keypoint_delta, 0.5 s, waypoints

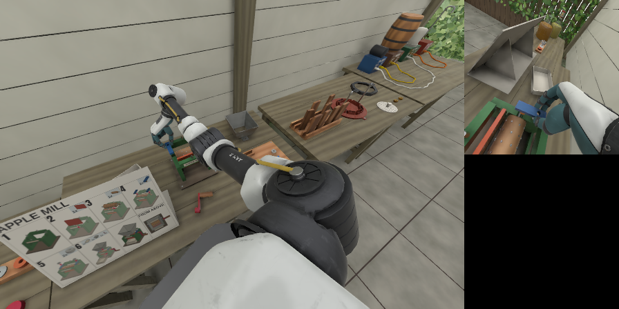R -297 551 491, 10 98 -16, -89 1 -46, 13, tips 14 31 125, 24 58 126, 6 59 125, -10 42 56, -22 41 51. Base. Head -50 51. Camera 1495, 1 79 62, 100 -1 0

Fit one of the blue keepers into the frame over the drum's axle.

R501505501489499492511499504t503525491i497486494m500491496r500500500l501499501 B500500500 E500500
